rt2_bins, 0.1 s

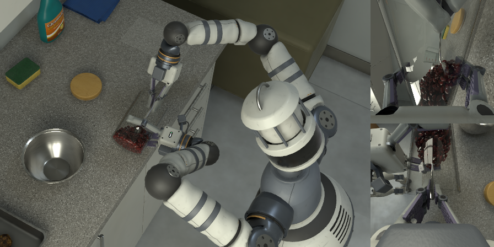R 470 -55 118, 0 47 -88, 100 0 0, 7. L 486 41 108, 99 12 -2, 0 -21 -98, 97. Camera -9 906 1588, 21 -53 -82, -88 -47 8

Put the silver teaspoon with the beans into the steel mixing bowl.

0 128 129 128 139 128 128 254 128 128 128 128 128 128 72
